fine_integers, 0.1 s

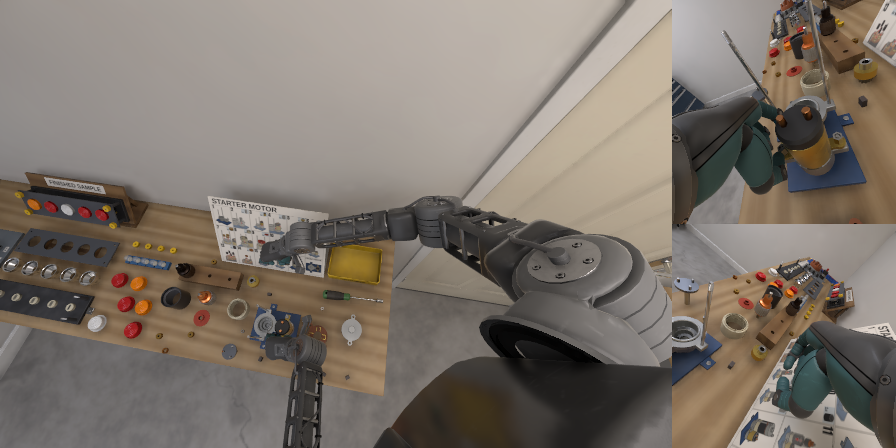R 519 -109 172, 0 1 -100, 77 63 0, 5, tips 18 32 106, 18 62 108, 6 43 74, -10 40 66. L 352 56 66, 11 -10 -99, -68 -73 0, 0, tips 10 -38 105, 26 -55 109, 7 -44 69, -10 -42 62. Base. Camera 200 -46 1027, 28 -32 -90, -75 -66 0
51919,-10859,17250,-13415,-28355,-94,498,1761,3246,10646,1818,6170,10808,621,4317,7396,-996,4013,6567,35163,5578,6587,28664,-11219,2233,0,1030,-3763,10539,2567,-5518,10862,674,-4412,6930,-1004,-4150,6224,0,0,0

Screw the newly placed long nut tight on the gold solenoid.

51907,-10861,17252,-13415,-28354,-93,533,1764,3224,10658,1812,6183,10815,615,4332,7362,-995,4012,6577,35152,5556,6570,28659,-11221,2242,108,830,-3462,10539,2667,-5818,10762,671,-4418,6860,-1002,-4149,6234,-4,-12,0
